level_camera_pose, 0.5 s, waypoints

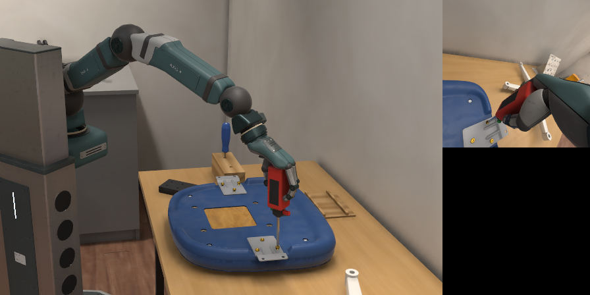R 153 565 1261, 7 100 4, 75 -3 -66, 36, tips 16 21 124, 22 70 125, 5 72 125. Base. Camera 787, 1 34 94, 100 -3 0
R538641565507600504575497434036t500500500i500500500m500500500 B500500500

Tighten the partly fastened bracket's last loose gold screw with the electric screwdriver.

R538643565508600505574498432020t504538486i498474491m499486495
